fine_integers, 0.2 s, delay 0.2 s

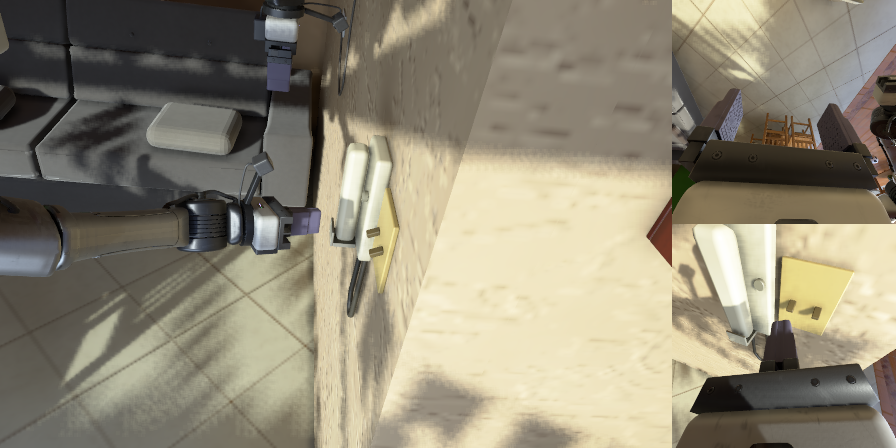R 693 -228 1291, 94 33 -12, 35 -90 26, 0. L 621 22 1433, 0 0 -100, 0 -100 0, 94. Camera 654 -859 1773, 10 79 -61, 99 -3 12
69301,-22750,129141,-22074,-6951,-20515,0,62116,2167,143254,-31415,-23,5,9400

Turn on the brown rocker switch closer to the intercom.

71475,-21306,126462,-22177,-2224,-21618,0,62115,2161,143241,-31419,-21,3,9400
